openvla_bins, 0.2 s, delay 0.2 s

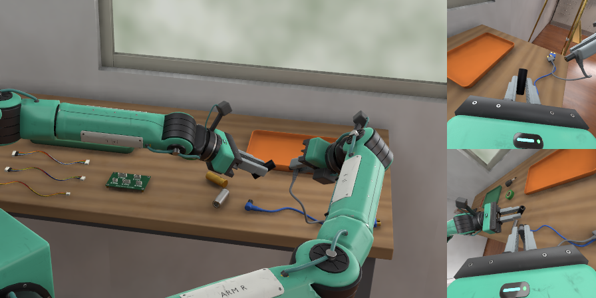R 158 35 1542, -52 13 85, 81 40 43, 13. L 80 40 1650, 84 35 42, 21 51 -83, 19. Camera 1736, 3 -87 -48

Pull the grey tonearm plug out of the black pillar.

128 128 128 128 128 128 0 128 130 134 112 91 117 1
